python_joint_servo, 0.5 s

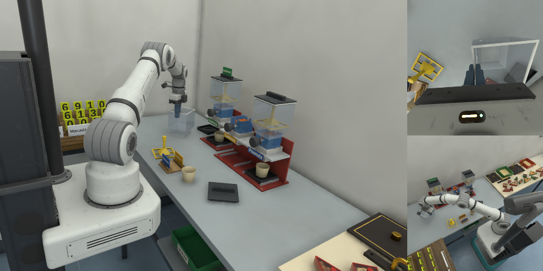R joints -49 57 56 0 67 -77, 531 533 126, 0 0 -100, 81 58 0, 3. Torso joints 454. Base. Camera -104 -694 585, 51 77 -38, 85 -52 7
arm.servo_j([-0.847, 0.995, 0.980, 0.001, 1.166, -1.346])
arm.gripper.move(0.003)
torso.move(0.454)
base.move(0.000, 0.000, 0.000)

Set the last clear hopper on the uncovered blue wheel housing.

arm.servo_j([-0.837, 0.861, 1.038, 0.002, 1.239, -1.278])
arm.gripper.move(0.000)
